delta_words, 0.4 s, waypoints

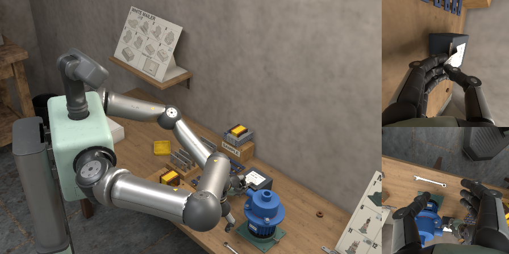R 113 1152 1011, 4 100 8, -90 0 44, 60, tips 0 -40 145, 23 39 147, 0 38 147, -23 39 147. L 252 1278 1351, 59 57 57, 42 -82 39, 0, tips 0 6 144, 23 -4 145, 0 -10 147, -23 -2 145. Base. Camera 2160, 1 58 81, 100 -2 0

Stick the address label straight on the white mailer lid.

R up 1 open 1t500500500i500501500m500501500r500500500 L left 4 up 2 near 2 tipaway 0 open 1t500497499i500500500m500506498r500500501 B500499500
